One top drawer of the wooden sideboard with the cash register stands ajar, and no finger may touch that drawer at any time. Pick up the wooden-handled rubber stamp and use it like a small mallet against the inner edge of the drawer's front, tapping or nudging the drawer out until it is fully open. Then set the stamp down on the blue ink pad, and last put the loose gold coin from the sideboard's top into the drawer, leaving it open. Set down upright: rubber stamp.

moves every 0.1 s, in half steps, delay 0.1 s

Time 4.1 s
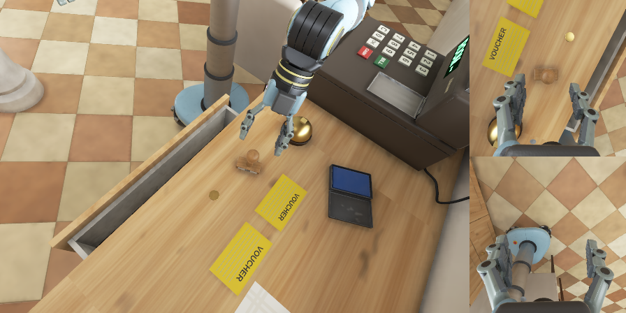C562 R382610433499600500422499563104e429580492 L529606314483594470404492528067e581567397

hold
hold
hold
L500502500501500501496
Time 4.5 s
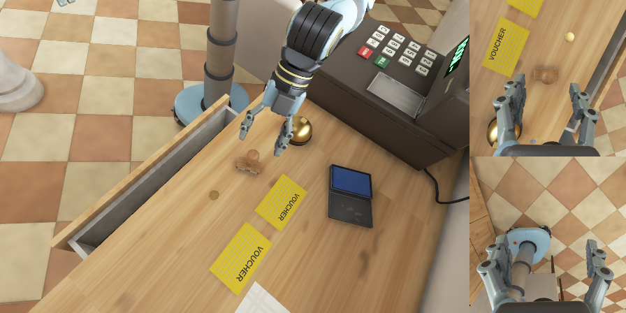C562 R382610433499600500422499563104e429580492 L529605313483594470404492528067e581567397

L499510499
L497522497500500500489
L493540493
L492554489500500500494
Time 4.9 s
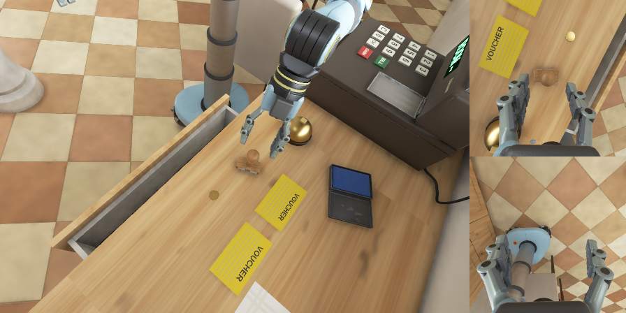C562 R382610433499600500422499563104e429580492 L529610313483594470404491528056e579569398

L492554486
L493548487
L494534492
L497522494
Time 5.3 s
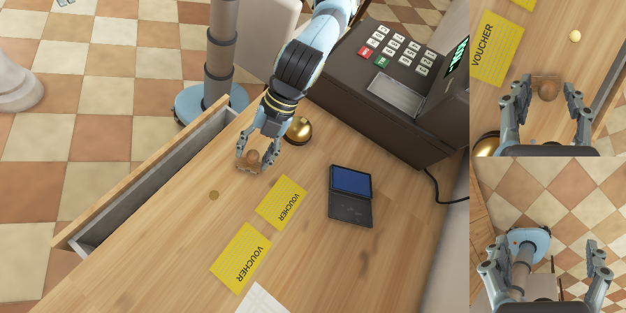C562 R382610433499600500422499563104e429580492 L527620310483594470404491528051e573571398

hold
hold
hold
L500500500500500500460
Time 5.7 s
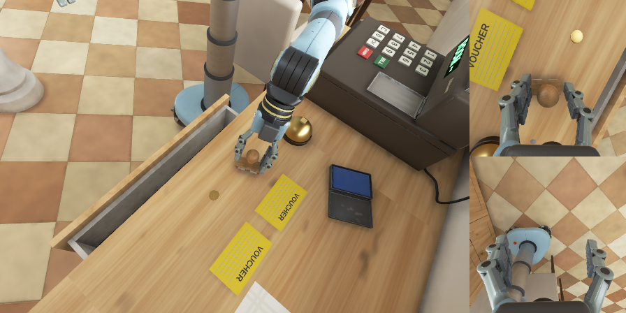C562 R382610433499600500422499563104e429580492 L527621309483594470404491528051e572571398

L500500500500500500460
L500500500500500500460
L501498501500500500460
L501498501500500500469
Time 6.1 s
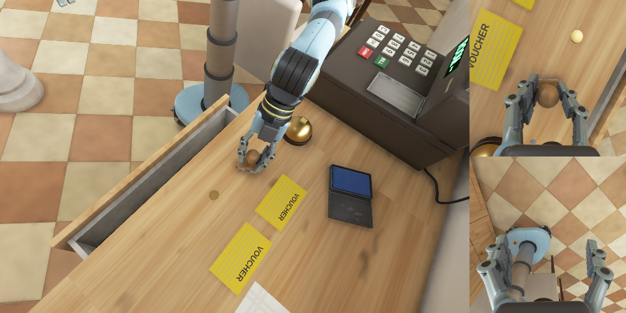C562 R382610433499600500422499563104e429580492 L527622309483594470404491528023e572571398

hold
hold
hold
L494488503
